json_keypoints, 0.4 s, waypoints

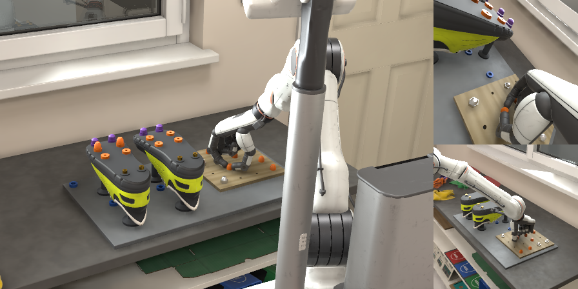R 682 -119 23, 0 1 -100, 82 57 1, 1, tips 25 49 154, 26 81 157, 9 62 97, -14 57 86, -29 56 77. Base. Camera -916 758 981, 80 -42 -44, -45 -89 4
{"arm": {"points": [681.2, -119.7, 142.6, 672.9, -125.2, 22.5, 690.5, -112.9, 22.7], "thumb": [24.9, 48.8, 154.4], "index": [25.8, 81.1, 156.8], "middle": [9.0, 62.0, 96.8], "ring": [-13.5, 56.8, 86.3], "little": [-29.5, 56.4, 77.5]}, "base": [0.0, 0.0, 0.000]}

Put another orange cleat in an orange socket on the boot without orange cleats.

{"arm": {"points": [682.0, -103.1, 174.5, 674.3, -108.3, 54.5, 690.8, -96.8, 54.6], "thumb": [25.7, 55.2, 152.0], "index": [27.0, 74.5, 153.9], "middle": [9.0, 63.0, 90.1], "ring": [-14.5, 58.0, 81.3], "little": [-30.1, 58.3, 72.6]}}
